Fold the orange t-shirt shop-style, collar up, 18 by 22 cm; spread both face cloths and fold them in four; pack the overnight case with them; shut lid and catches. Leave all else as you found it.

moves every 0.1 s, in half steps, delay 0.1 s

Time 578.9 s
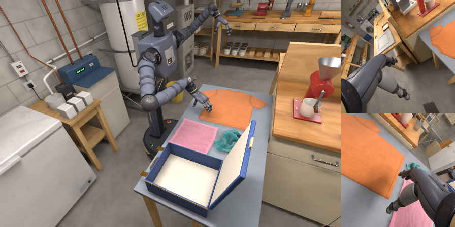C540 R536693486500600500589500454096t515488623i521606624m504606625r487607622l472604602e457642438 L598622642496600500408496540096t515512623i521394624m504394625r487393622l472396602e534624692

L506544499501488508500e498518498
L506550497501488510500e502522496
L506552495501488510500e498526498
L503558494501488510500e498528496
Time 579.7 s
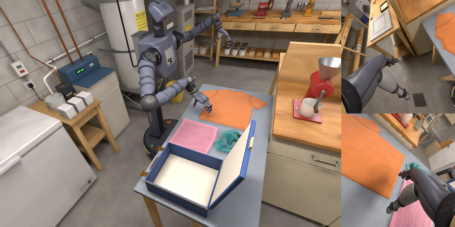C540 R536692485500600500589500454096t515488623i521606624m504606625r487607622l472604602e457642438 L599645639482598499404483522096t515512623i521394624m504394625r487393622l472396602e534634690

L496570466501490508500e508536485
L493570460501492508500e510536483
L493570453501492508500e514536478
R500500500 L490570447501494508500e515538476
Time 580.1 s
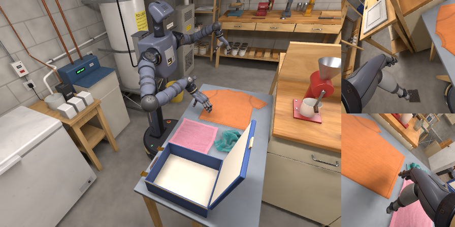C540 R536693486500600500589500454096t515488623i521606624m504606625r487607622l472604602e457642438 L598661631476597499404476515096t515512623i521394624m504394625r487393622l472396602e535642687

L487566441503496506500e517536474
L483564436502496504500e519536472
L480560430500498502500e520536467
L477554424500502502500
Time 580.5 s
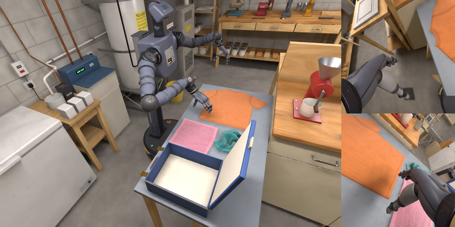C540 R536693486500600500589500454096t515488623i521606624m504606625r487607622l472604602e457642438 L595675618472596500405472511096t515512623i521394624m504394625r487393622l472396602e539649682

L475548422e526528465
L471544421500504498500e526526463
L469540419500506496500e526524463
L466534417499508494500e530518460
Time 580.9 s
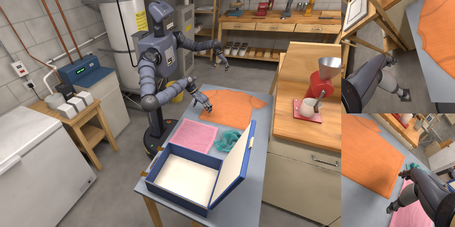C540 R536693486500600500589500454096t515488623i521606624m504606625r487607622l472604602e457642438 L590685601472596501405472514096t515512623i521394624m504394625r487393622l472396602e545656674

L463528420499508494500e532514460
L461524424499510494500e531512458
L460520428499510492500e529510458
L458518432499510490500e530506460
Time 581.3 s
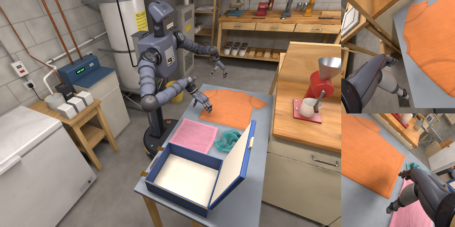C540 R536693486500600500589500454096t515488623i521606624m504606625r487607622l472604602e457642438 L582691584477597503405477520096t515512623i521394624m504394625r487393622l472396602e552660665

L458514436497512490500e528502463
L459510440497512490500e530498462
L460508446497512490500e528496463
L461508454497512492500e524496465
